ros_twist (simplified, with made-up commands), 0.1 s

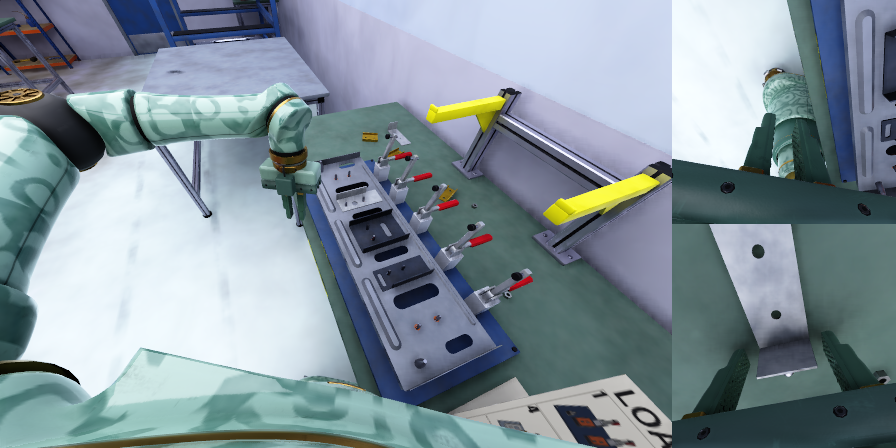R 73 -666 21, -2 18 -98, -99 -12 0, 72. L 445 161 204, -18 -1 -98, 0 -100 0, 18. Base. Head 10 52. Camera 132 12 591, 61 11 -79, 17 -98 0

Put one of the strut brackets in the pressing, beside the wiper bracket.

right_twist: {linear: {x: 0.004, y: 0.001, z: -0.008}, angular: {x: 0.00, y: 0.00, z: 0.00}}
right_gripper: {position: 0.072}
left_twist: {linear: {x: 0.000, y: 0.000, z: 0.000}, angular: {x: 0.00, y: 0.00, z: 0.00}}
left_gripper: {position: 0.018}
cmd_vel: {linear: {x: 0.000, y: 0.000}, angular: {z: 0.00}}
head: {pan: 0.00, tilt: 0.00}
